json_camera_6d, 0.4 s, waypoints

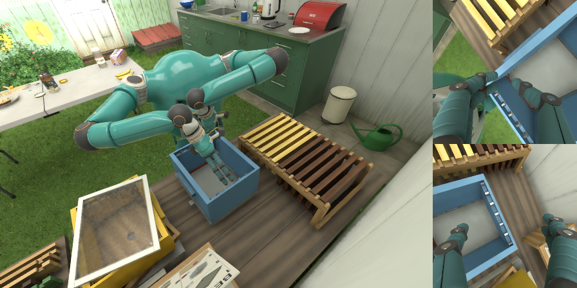R 20 80 678, 54 69 49, 20 46 -87, 126, tips 0 -73 146, 12 72 147, -12 73 147. L 10 -54 858, 33 43 84, -7 90 -43, 23, tips 0 21 145, 12 -20 146, -12 -20 147. Base. Camera 1528, -8 -71 -70
{"right": {"position": [0.020, 0.080, 0.678], "rotation": [0.820, -0.562, -0.111, 0.196, 0.457, -0.867], "gripper": 0.126, "thumb": [0.000, -0.073, 0.146], "index": [0.012, 0.072, 0.147], "middle": [-0.012, 0.073, 0.147]}, "left": {"position": [0.010, -0.054, 0.858], "rotation": [0.940, -0.080, -0.332, -0.074, 0.901, -0.427], "gripper": 0.023, "thumb": [0.000, 0.021, 0.145], "index": [0.012, -0.020, 0.146], "middle": [-0.012, -0.020, 0.147]}, "base": [0.000, 0.000, 0.000]}

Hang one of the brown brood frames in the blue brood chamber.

{"right": {"position": [-0.015, 0.075, 0.672], "rotation": [0.919, -0.203, -0.339, -0.179, 0.551, -0.815], "gripper": 0.126, "thumb": [0.000, -0.075, 0.146], "index": [0.012, 0.074, 0.147], "middle": [-0.012, 0.074, 0.146]}, "left": {"position": [0.087, -0.042, 0.852], "rotation": [0.784, 0.236, -0.574, -0.495, 0.795, -0.350], "gripper": 0.024, "thumb": [0.000, 0.021, 0.145], "index": [0.012, -0.020, 0.146], "middle": [-0.012, -0.020, 0.147]}, "base": [0.000, 0.000, 0.000]}
